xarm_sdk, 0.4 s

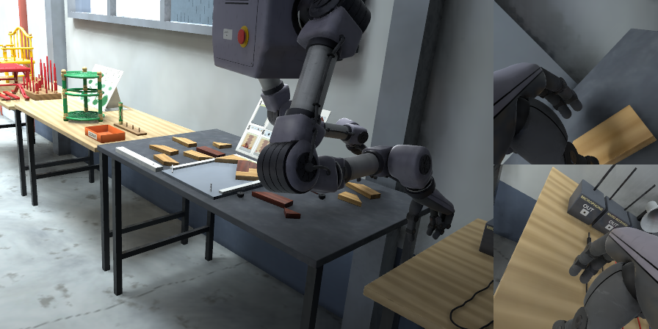R 292 -330 145, 0 0 -100, 100 0 0, 56, tips 15 11 124, 24 82 125, 5 82 125, -11 40 66, -27 38 59. L 627 231 66, 7 0 -100, -100 1 -7, 57, tips 15 -11 124, 24 -83 125, 5 -83 125, -11 -40 66, -27 -38 60. Base. Camera -580 -1014 613, 46 84 -30, 89 -46 7
right.set_servo_cartesian([292.5, -330.4, 144.7, -179.9, 0.1, 90.0])
right.set_gripper_position(495)
right.move_thumb(15.1, 11.1, 124.0)
right.move_index(23.7, 81.8, 125.3)
right.move_middle(5.0, 82.2, 125.5)
right.move_ring(-11.3, 40.2, 66.0)
right.move_little(-27.1, 37.8, 59.1)
left.set_servo_cartesian([626.5, 231.1, 66.0, -175.9, 0.2, -90.4])
left.set_gripper_position(504)
left.move_thumb(14.9, -10.7, 124.4)
left.move_index(23.7, -82.6, 125.2)
left.move_middle(5.0, -82.7, 125.3)
left.move_ring(-11.3, -40.1, 65.7)
left.move_little(-27.1, -37.7, 59.6)
base.move(0.0, 0.0, 0.0)

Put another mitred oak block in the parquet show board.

right.set_servo_cartesian([292.4, -330.6, 144.8, -179.9, 0.1, 90.0])
right.set_gripper_position(498)
right.move_thumb(14.7, 11.1, 124.0)
right.move_index(23.3, 81.6, 125.3)
right.move_middle(5.0, 81.6, 125.5)
right.move_ring(-11.4, 40.1, 65.8)
right.move_little(-27.3, 37.8, 58.7)
left.set_servo_cartesian([624.8, 229.6, 27.4, -175.9, 0.2, -90.9])
left.set_gripper_position(496)
left.move_thumb(14.8, -11.7, 124.4)
left.move_index(23.7, -81.7, 125.2)
left.move_middle(5.0, -82.5, 125.3)
left.move_ring(-11.5, -40.3, 65.5)
base.move(0.0, -0.1, 0.0)
